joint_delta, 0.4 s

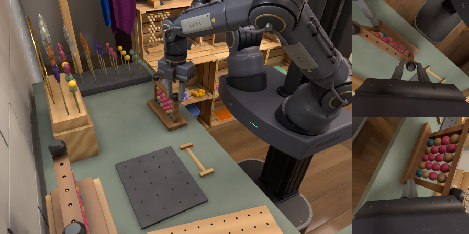R joints 97 54 67 132 -76 15 -113, 376 -274 35, 55 46 -70, 53 45 72, 0. L joints -23 54 33 89 -44 68 -74, 398 -104 134, 1 0 -100, -54 84 0, 35. Torso joints 481. Base. Camera 737 580 612, -36 -72 -60, -90 44 1

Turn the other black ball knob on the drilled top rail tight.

R491497488497490495511500 L488491475503524485606498
